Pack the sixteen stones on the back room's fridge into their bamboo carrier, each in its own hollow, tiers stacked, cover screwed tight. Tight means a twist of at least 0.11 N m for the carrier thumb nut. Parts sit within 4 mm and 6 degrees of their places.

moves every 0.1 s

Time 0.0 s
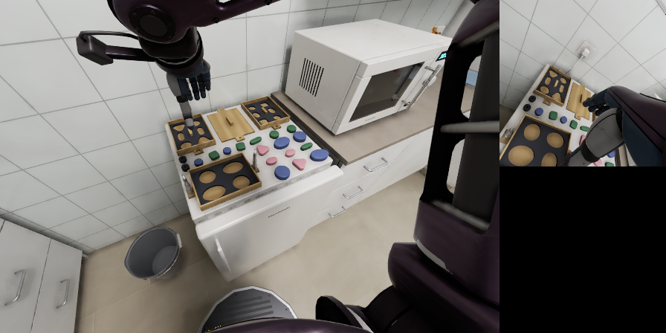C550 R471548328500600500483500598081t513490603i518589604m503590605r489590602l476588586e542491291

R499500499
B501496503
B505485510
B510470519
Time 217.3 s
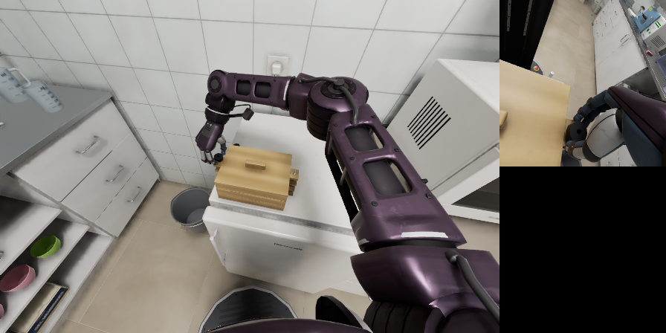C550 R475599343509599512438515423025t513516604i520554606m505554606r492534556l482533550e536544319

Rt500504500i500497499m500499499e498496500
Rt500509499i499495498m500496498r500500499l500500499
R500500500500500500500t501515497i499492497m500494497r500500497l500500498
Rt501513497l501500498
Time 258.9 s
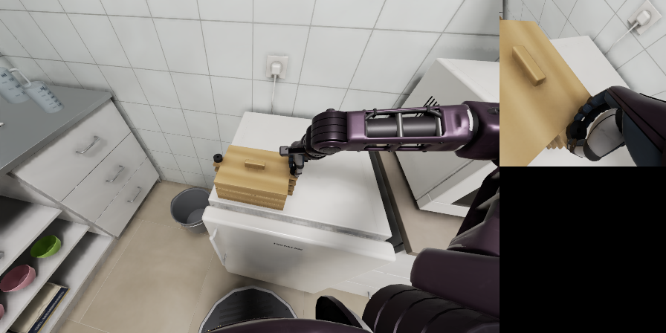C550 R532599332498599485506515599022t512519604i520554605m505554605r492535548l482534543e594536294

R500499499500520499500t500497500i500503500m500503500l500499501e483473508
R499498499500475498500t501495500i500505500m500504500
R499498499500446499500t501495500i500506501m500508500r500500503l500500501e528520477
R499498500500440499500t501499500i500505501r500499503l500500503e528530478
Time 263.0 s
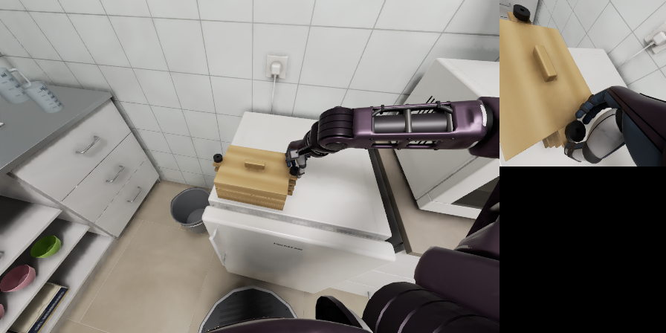C550 R532599332505599486464515592036t513514605i520562605m505562605r492533551l482533546e597534291

R496499500500439499500t500502500r499501504
R496499499500441500500l500500501e506512496
R496500497500441500500t500501500l500500501e502518503
R498500496500440500500r500500502l500500501e495515510
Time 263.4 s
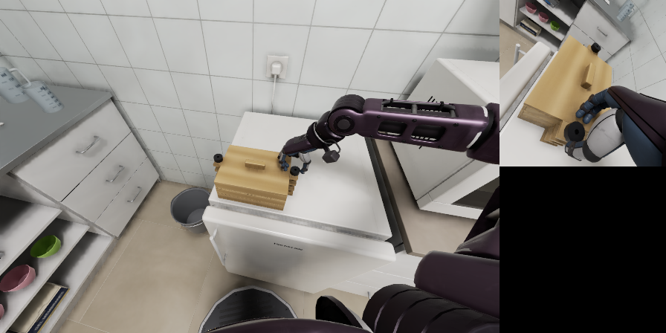C550 R531598332515599495408516536035t513516605i520563605m505563605r491534554l482533548e600539289

R498500496500439500500l500500501e488507516
R499500496499438500500l500500501e483501520
R499501497499437500500t500503500i500497500m500498500l501499502e478500524
R501502498500437500500t500505500i500494500m500496500e474495525
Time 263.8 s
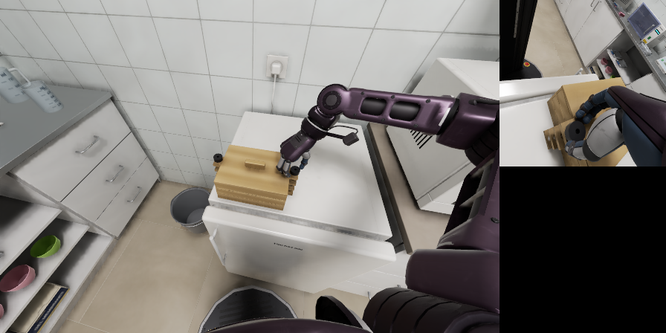C550 R531598331514599507413515454032t513517605i520561605m505562605r492534555l482533549e593541296

R502502498500439500500t500505500e470481523
R502501498500456500500t500505500i500494500m500496501e475481517
R501500499500479499500t500499500i500494500m500496501
R500500499500494499500i500499500m500495500
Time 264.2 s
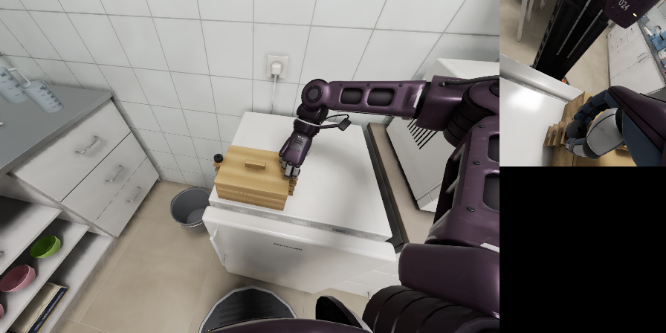C550 R532599331508599513446515417025t513519605i521556606m505557606r492534555l482532550e585535303

Rm500494500
Rm500496499
Rt500507499i499494499
Rt500513497i499491498m500495497r500500498l500500498
R500500500500507500500t501517496i498490498m500493497
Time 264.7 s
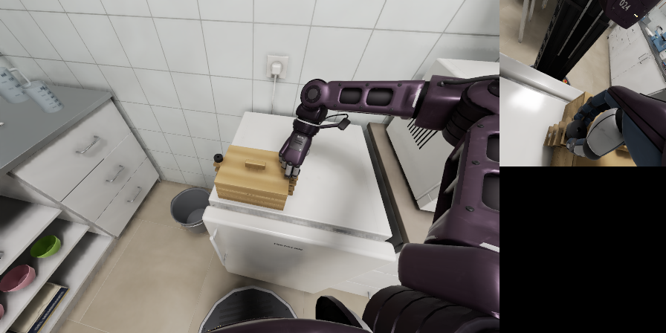C550 R532599331508599512446515417022t513520604i520555606m505555605r492534555l482532549e584535303

R499500500501529500500i499490497m500492497r500500497l501500498e513498489
R497499500501550500500l501500498
R497499500500560500500t502514496r500500498
R497499501500562500500m499493497r500500498l500500498e528509475
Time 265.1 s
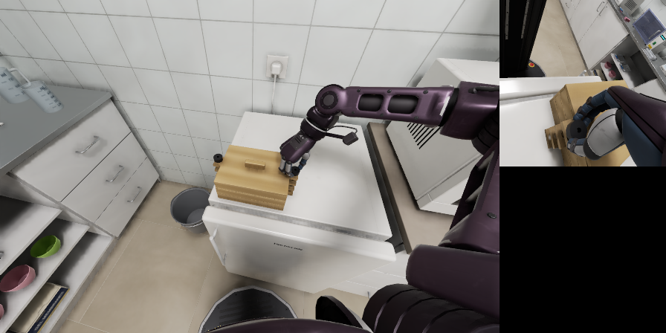C550 R531599331515599505407516468022t512520604i521554605m506554605r492534552l483533547e591535297

R497498502500562500500
R498498502501562501500t503516496i498492498r500500498l500500498
R498498502501559501500
R499498502500557501500r500500498l500501498e510507489
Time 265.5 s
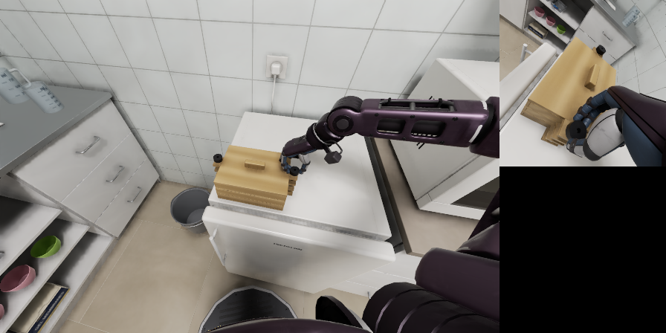C550 R531599332515599494409516539022t512519604i521554606m505553605r492534550l482533545e598536289

R500498503500557500500e506514496
R501499502500559500500
R501499501501561500500m500495498r500501498l500501499
R502499500501561500500t502514497i499494498m500496499r500501499e484491517
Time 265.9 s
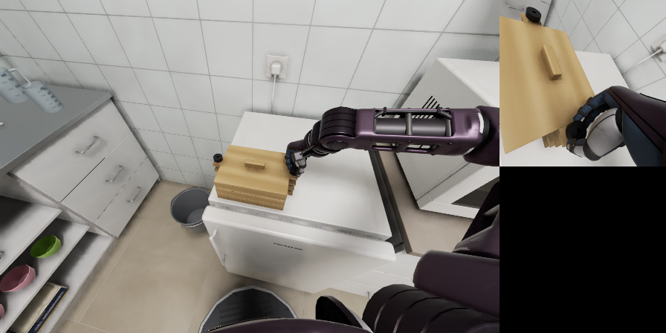C550 R532599332503599485475515596022t512519604i520554606m505553605r492534548l482534543e599539290

R502499499500562500500t501505499i500498499m500498499e474481523
R501500499500557499500t500499500i500501500m500501500r500499501l500499501e466469525
R500499499500519499500t500497500i500503500m500503500e483476508
R498498499500474499500t501495500i500505500m500504500
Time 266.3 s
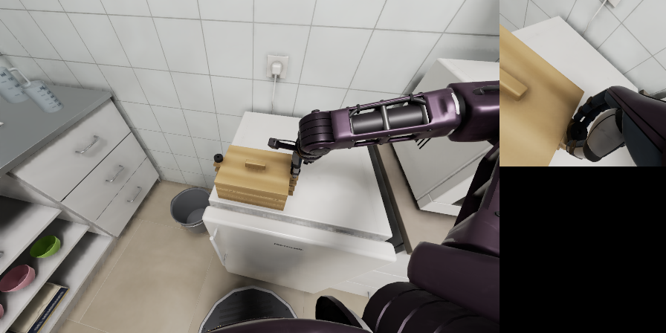C550 R532599332496599486522515596027t512517605i521556606m505556605r492533549l482533544e590530297

R498498499500447499500t501495500i500508500m500508500r500500502l500500501e529520477
R499498500500440499500t501498500m500506500r500501504l500501503
R498499500500439499500t500501500i499504500l500500503
R496499500500439500500r500500503
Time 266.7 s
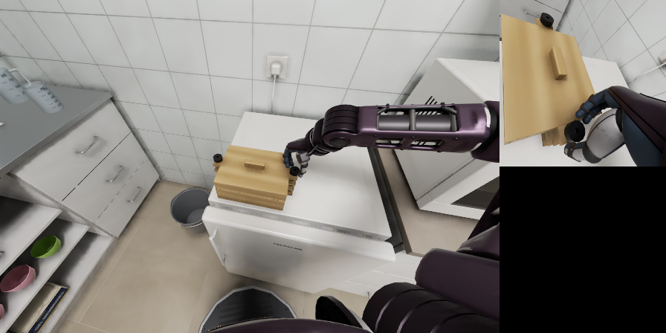C550 R532599332509599488445515582036t513514605i520563606m505562605r492534552l482534547e599536289

R496499498500441500500t500502500r500499502l500500501
R497500498500443500500r500500502l500500501
R497500497500443500500r500500502l501499503e493503510
R497500496499441500500
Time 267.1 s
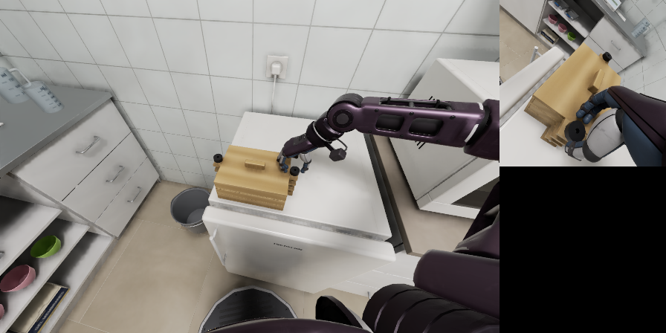C550 R531599332516599498403516518035t513516605i520563606m505562605r492534555l482533549e598538290

R498500496500438500500
R500501497500437500500t500501500i500498500m500499500e480506523
R501501497500437500500t500505500i500494500m500495500e476501524
R502501498500438500500e471490524
